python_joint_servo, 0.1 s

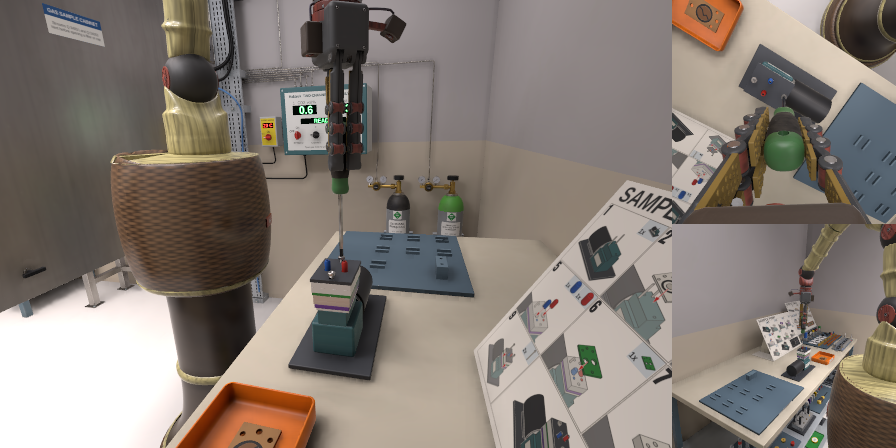R joints 47 12 31 88 -1 50 112, 415 -421 299, -1 0 -100, -36 93 1, 30. Torso joints 412. Camera 426 -908 336, -4 96 -28, 100 3 -3
arm.servo_j([0.827, 0.209, 0.541, 1.533, -0.010, 0.866, 1.958])
arm.gripper.move(0.030)
torso.move(0.412)

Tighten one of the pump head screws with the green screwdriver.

arm.servo_j([0.830, 0.198, 0.538, 1.538, 0.001, 0.870, 1.870])
arm.gripper.move(0.000)
